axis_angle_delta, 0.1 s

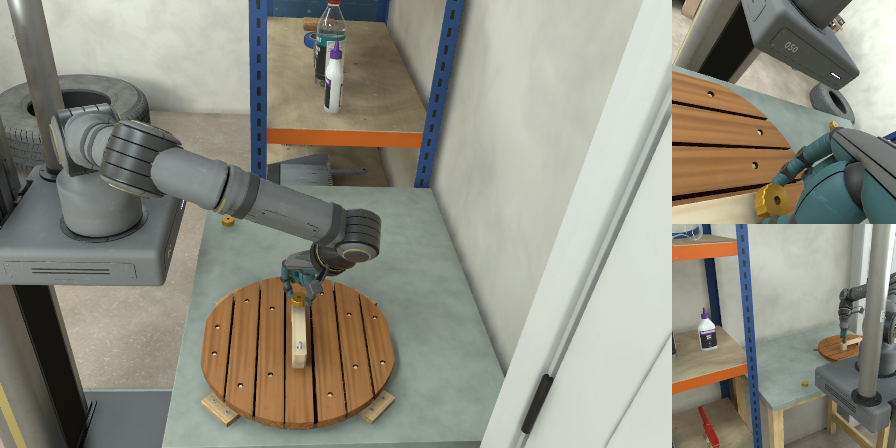R 409 -143 79, 0 0 -100, -66 75 0, 12, tips 6 22 104, 15 56 105, 5 38 52. Base. Camera 379 -878 759, 9 81 -58, 100 -6 7

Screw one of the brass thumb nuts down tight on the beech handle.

position: 0.1 0.0 0.4; rotation: 0.00 0.00 1.00 4.0; gripper: 1.3; thumb: 0.1 -0.1 0.0; index: 0.0 0.2 0.0; middle: 0.0 0.0 0.0
base: 0.0 0.0 0.0
